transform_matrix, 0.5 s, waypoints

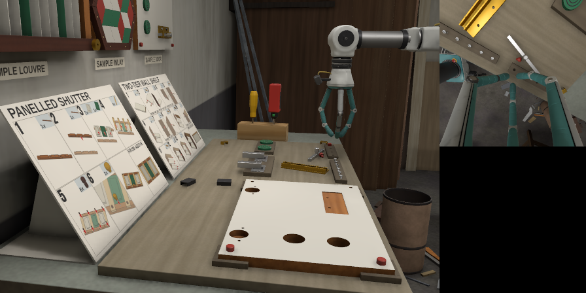R 167 -625 97, 0 1 -100, -45 -89 -1, 19, tips 0 -16 199, 14 8 199, -14 8 200. Base. Camera 890 503 360, -28 -93 -23, -96 29 1
matrix: 0.891 -0.454 0.004 0.167 -0.454 -0.891 0.008 -0.625 0.000 -0.009 -1.000 0.097; gripper: 0.019; thumb: 0.000 -0.016 0.199; index: 0.014 0.008 0.199; middle: -0.014 0.008 0.200
base: 0.000 0.000 0.000

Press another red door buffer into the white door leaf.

matrix: 0.891 -0.454 0.001 0.111 -0.454 -0.891 0.000 -0.738 0.000 0.000 -1.000 0.078; gripper: 0.020
